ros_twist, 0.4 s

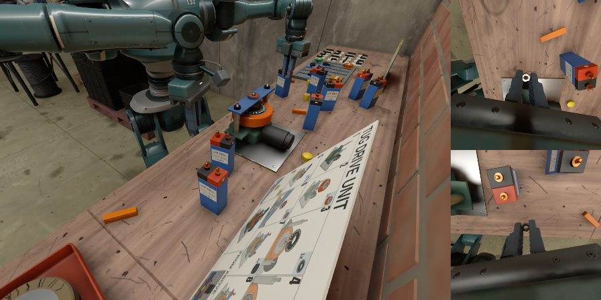R 384 -98 1032, 1 0 -100, 55 -84 1, 12. L 283 371 1033, 0 0 -100, 100 9 0, 12. Base. Camera 789 -303 1315, -62 46 -64, 59 80 1

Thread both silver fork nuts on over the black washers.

right_twist: {linear: {x: -0.030, y: 0.187, z: 0.098}, angular: {x: 0.01, y: 0.01, z: 0.28}}
right_gripper: {position: 0.000}
left_twist: {linear: {x: 0.031, y: -0.190, z: 0.077}, angular: {x: 0.00, y: 0.00, z: -0.07}}
left_gripper: {position: 0.000}
cmd_vel: {linear: {x: 0.000, y: 0.000}, angular: {z: 0.000}}
